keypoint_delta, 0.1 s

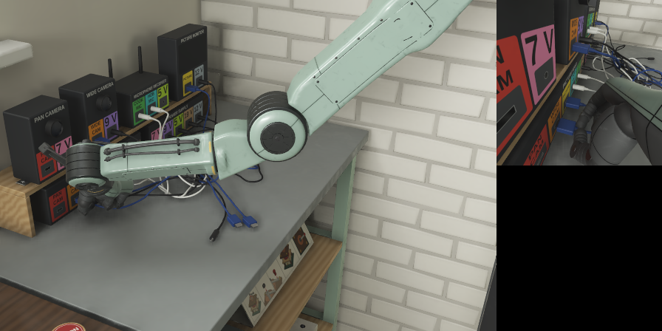R -321 693 1129, -42 87 25, 51 -1 86, 0, tips 21 46 128, 25 63 130, 8 53 81, -13 49 73. Base. Camera 707, 1 46 89, 100 -2 0

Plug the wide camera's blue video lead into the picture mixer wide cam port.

R487498503496498497501498505t506526482i506475482m500500497r500501497 B500500500
